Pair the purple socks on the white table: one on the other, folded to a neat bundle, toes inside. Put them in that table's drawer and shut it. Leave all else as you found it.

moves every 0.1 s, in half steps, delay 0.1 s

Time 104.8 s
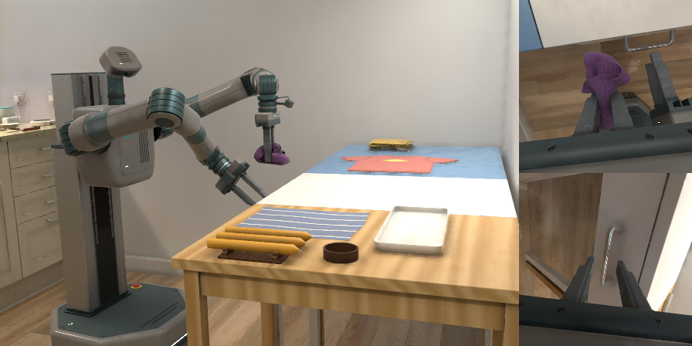C511 R505616717572565473561424478040e434527667 L511583750500600500466500406017e498513834

hold
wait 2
R521518489
R542538481
R555550475
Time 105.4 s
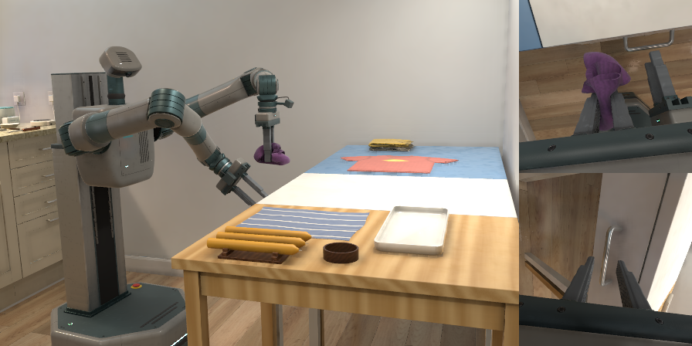C511 R507617717572565473561424478040e434527667 L510583750500600500466500406017e498513834

R550546478
R531528485
R515512493
R502502499499498498500
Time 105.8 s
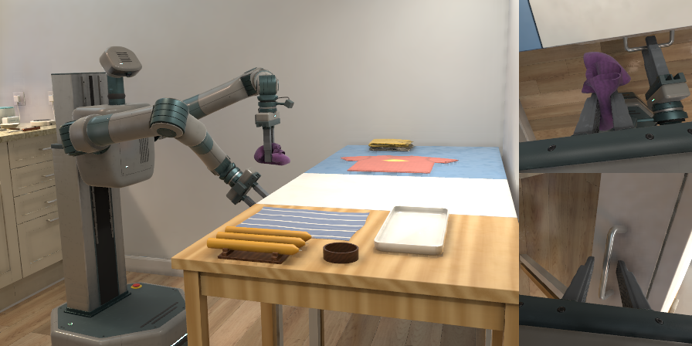C511 R515624713571565473561424477040e436534667 L511583750500600500466500406017e498513834

hold
hold
R500498500500500500460
hold
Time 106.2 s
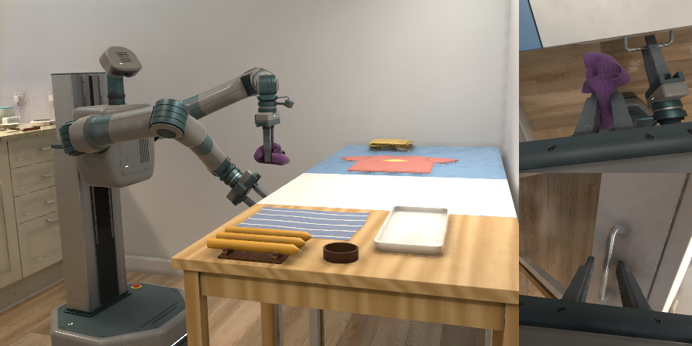C511 R515625713572564474560423478038e436535667 L510583750500600500466500406017e498513834

hold
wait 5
R476498508 L496498498
R454498517e500498500 L496500493
R424498529e501498502 L491502482
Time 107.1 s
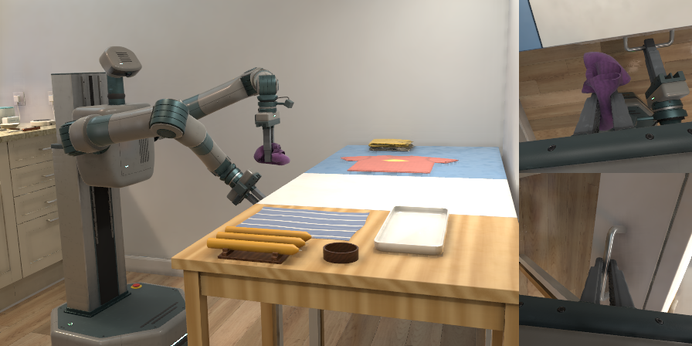C511 R515624713572564474560423478012e436535667 L510583750500600500466500406017e498513834

R405498536e503498505 L484504470
R393498541e506502510 L479506459
R386498543e510506512 L478508450
R381498544e513512518 L477508448
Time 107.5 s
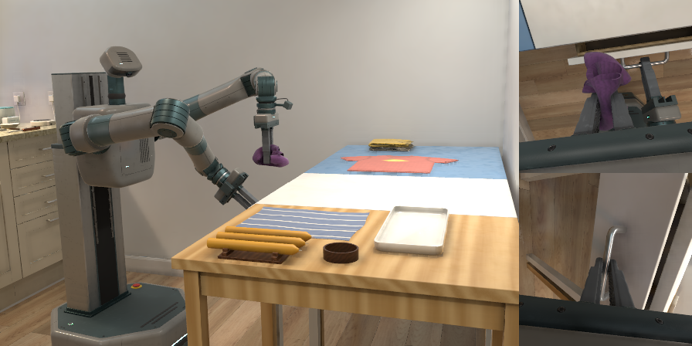C511 R502624718572564473560423478012e436534668 L509584746500600500466500406017e498513830

R381498544e519514526 L477510448
R385498542e522518531 L477510448
R391498540e524524535 L479510452
R399498538e525528536 L480510456
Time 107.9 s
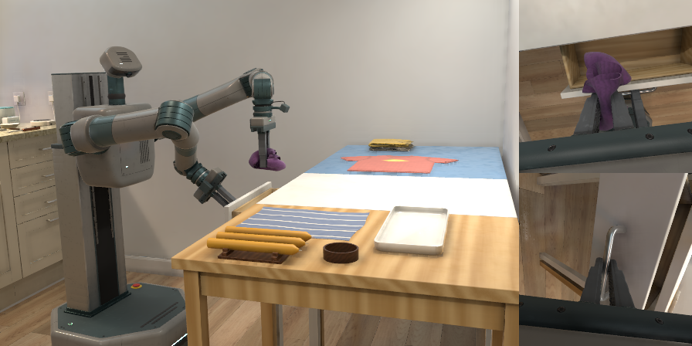C511 R483624725572564473560423478012e439537672 L506586737500600500466500406017e498514821

R411498532e523528533 L484508463
R440498521e515518524 L487504475
Re506506510
hold
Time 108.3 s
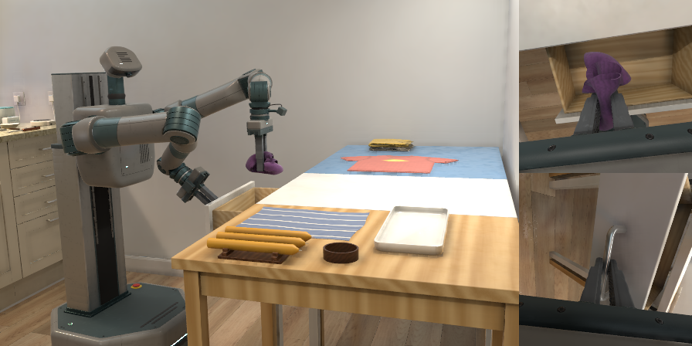C511 R468624731572564473560423478012e444541679 L503588731500600500466500406017e497515815

R493498500
hold
hold
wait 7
L497542499
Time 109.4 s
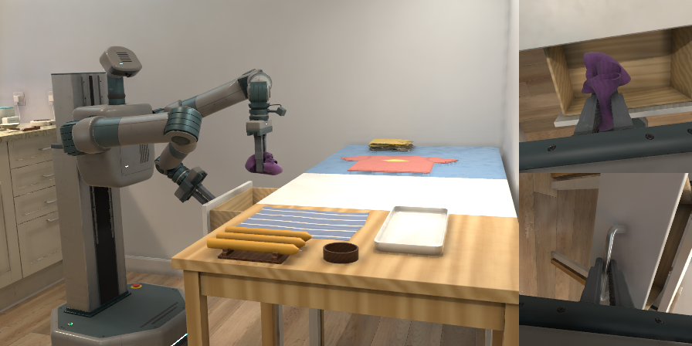C511 R467624731572564473560423478012e444542679 L503588730500600500466500406017e497515815

L497588499
L498626501e521570489
L498636501e520574487
L497636499e518574487
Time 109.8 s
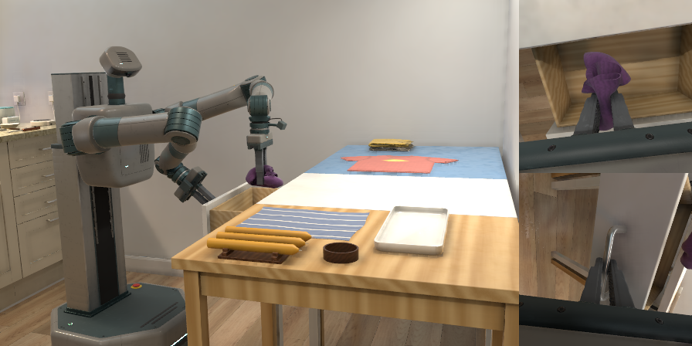C511 R467624731572564473560423478012e444542679 L503603730500600501466500406017e499521814

L497632499e516576488
L497620499e513574487
L497606499e510566489
L497586499e506554487
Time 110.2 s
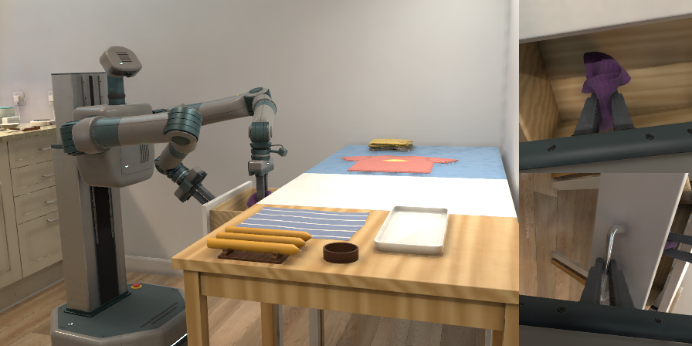C511 R467624731572564474560423478012e444542679 L503624730500600500466500406017e502533812

L497568499
L497542499
hold
hold
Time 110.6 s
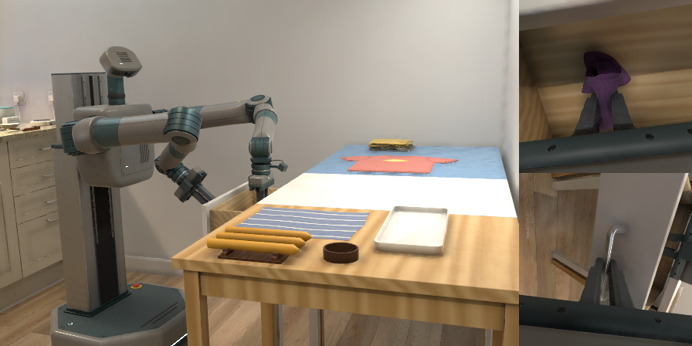C511 R467624731572564474560423478012e444542679 L503636730500600500466500406017e503540810

hold
L498498501
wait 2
L498498501500500500540
L498498501500500500540
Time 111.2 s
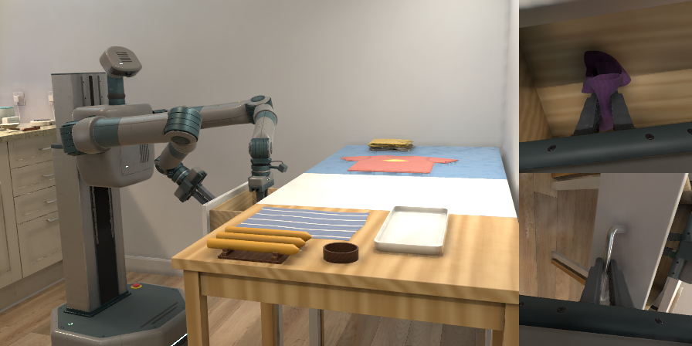C511 R467624731572564474560423478012e444542679 L503636730500600500466500406018e503541810

L497498499500500500540
L497498499500500500540
L497498499500500500533
hold
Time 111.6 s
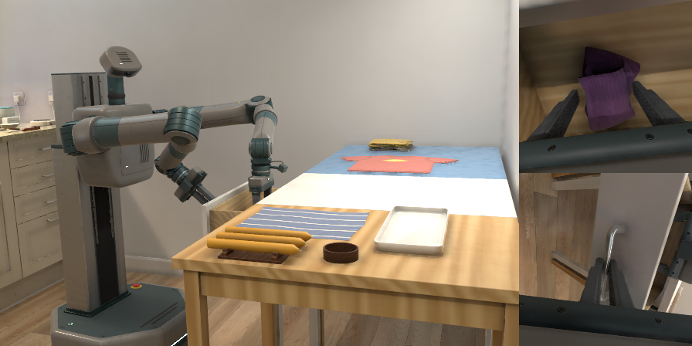C511 R467624731572564474560423478012e444542679 L503636730500600500466500406105e503541810

L498490501
L500466500
L499436498
L497406499
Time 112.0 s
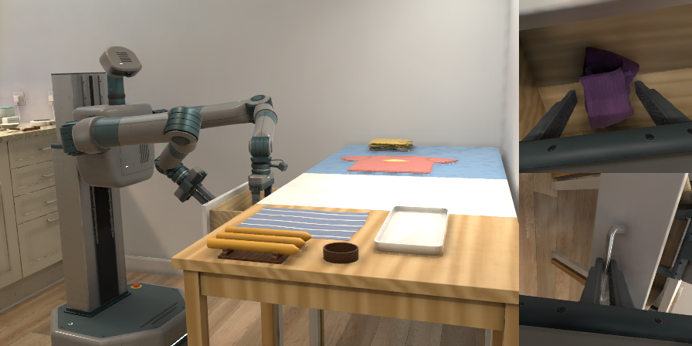C511 R467624731572564474560423478012e444542679 L503633730500600500466500406105e503540811

L496396500e492444510
L498420501e493458504
Le496476500
hold
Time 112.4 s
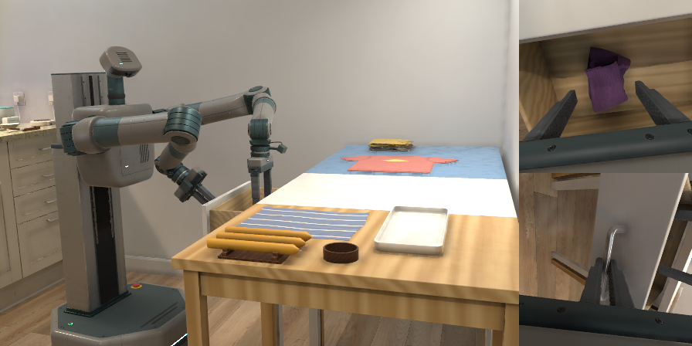C511 R467624731572564474560423478012e444542679 L503619730500600500466500406105e502531813

hold
R497498499500500500500
hold
L497470499
L497428499
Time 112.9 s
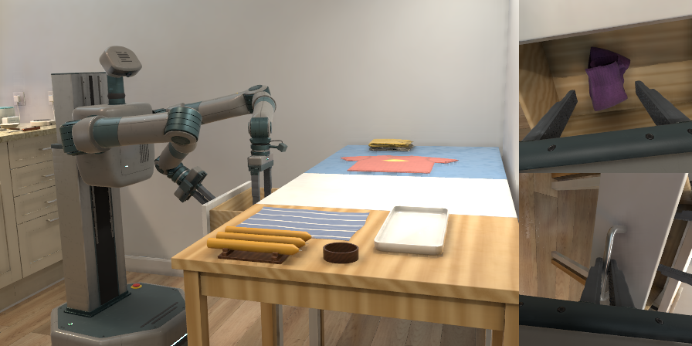C511 R467624731572564474560423478012e444542679 L503618730500600500466500406105e501530813

R499498498 L500390500
R501498497 L499374503e484438508
R516498492 L500382507e483442511
R540498482 L502402515e486450516
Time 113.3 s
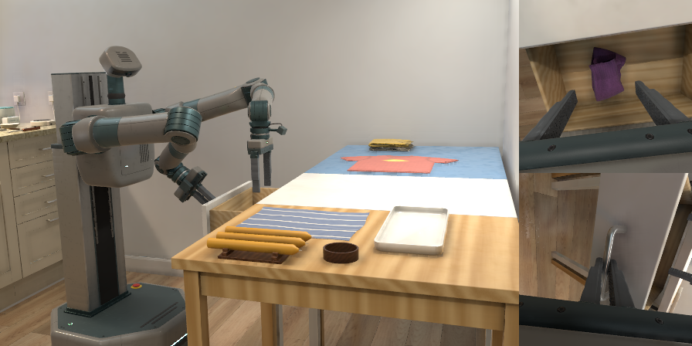C511 R467624731572564474560423478012e444542679 L503601730500600500466500406105e500523814

R571498470 L507426526
R596498461 L512446535
R610498457e470472455 L514460541
R615498454e473476465 L516466544
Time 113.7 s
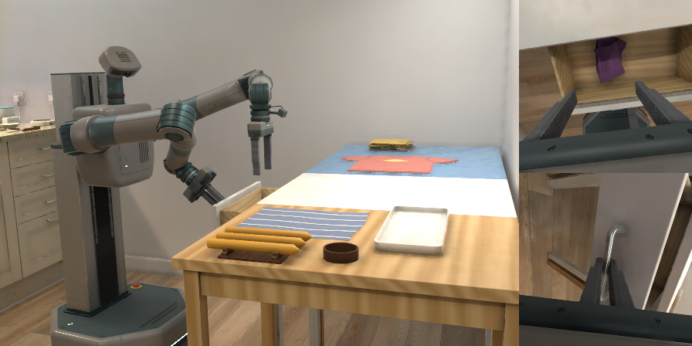C511 R478624727572565474561424478012e441538674 L504589734500600500466500406105e498516818

R618498454e477482467 L516468544
R618498454e482490476 L516468544
R612498456e489494486 L514472541
R602498459 L511474536
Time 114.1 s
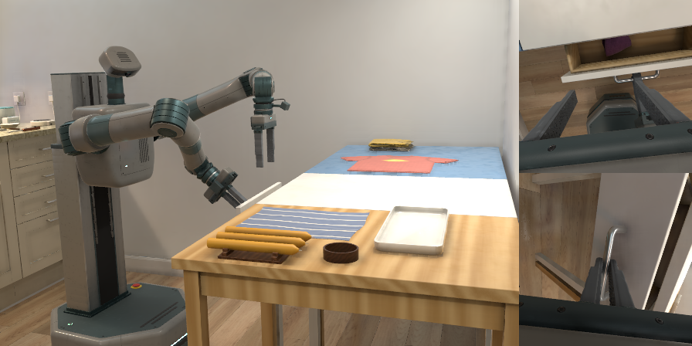C511 R497624720571565474561424478012e437534668 L507584742500600500466500406105e498513825

R586498467 L508480528
R570498472 L506486517
R557498478 L504492510
R549498481
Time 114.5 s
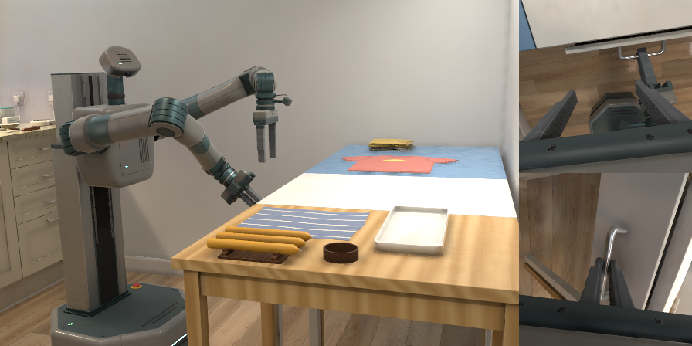C511 R511624715571565474561424478012e436534667 L509581746500600500466500406105e498512830

R536498487
L498498501
hold
R511498495
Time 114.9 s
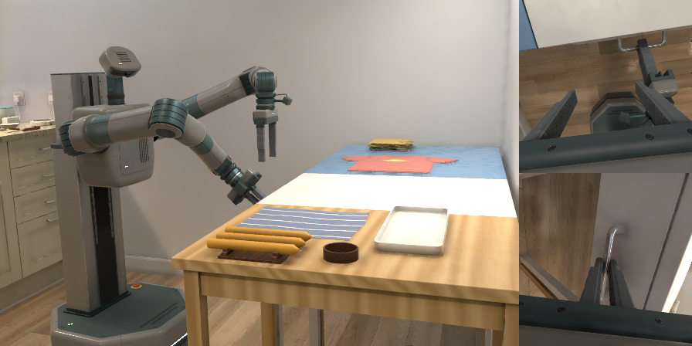C511 R515624713571565474561424478012e436535667 L509581746500600500466500406105e498512831

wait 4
L500500500
hold
hold
R506498499499500498522
R502498499e503500505 L500500500
Re503500505
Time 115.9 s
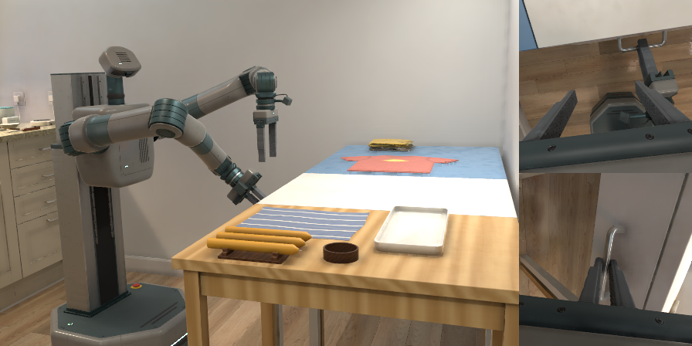C511 R516624713571565474561424478029e436535667 L509581746500600500466500406105e498512831

R489496505
R471476511
R452460518501500497504
R439446524e488462496
